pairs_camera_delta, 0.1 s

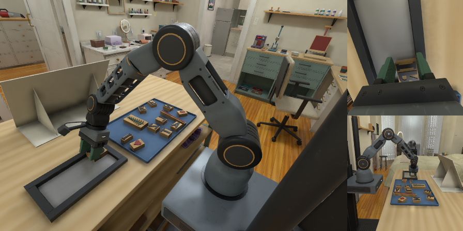R -309 136 609, -31 93 20, -82 -37 44, 49. Base. Camera 1351, 8 -83 -55

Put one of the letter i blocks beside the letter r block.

position x=+0 y=+0 z=+0 rotation rx=+0.1 ry=+0.0 rz=-0.1 grip=+15 | base forward=+0 left=+0 turn_left=+0.0
